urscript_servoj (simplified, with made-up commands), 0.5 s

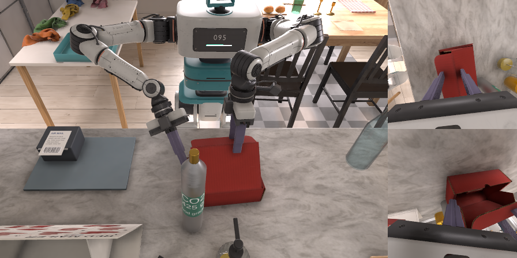R joints 107 52 -120 117 -130 35 93, 566 -136 90, 65 38 -66, -10 90 42, 0. L joints 114 4 -108 58 -65 87 -36, 557 22 175, 8 1 -100, 100 5 8, 52. Torso joints 379. Base. Camera 1107 -128 776, -71 3 -70, 2 100 2
right: servoj([1.8762, 0.9103, -2.0879, 2.0444, -2.2753, 0.6128, 1.6254])
right: rq_move(255)
left: servoj([1.9921, 0.0612, -1.8855, 1.0191, -1.1321, 1.5259, -0.6264])
left: rq_move(152)
set_torso([0.379])
set_base([0.000, 0.000, 0.0000])

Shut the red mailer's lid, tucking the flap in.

right: servoj([1.8662, 0.8953, -2.0962, 2.0320, -2.2664, 0.6155, 1.6239])
left: servoj([2.1880, 0.1125, -2.1192, 1.7704, -1.7329, 1.1063, 0.2179])
left: rq_move(170)
set_torso([0.378])
set_base([0.000, 0.000, 0.0001])
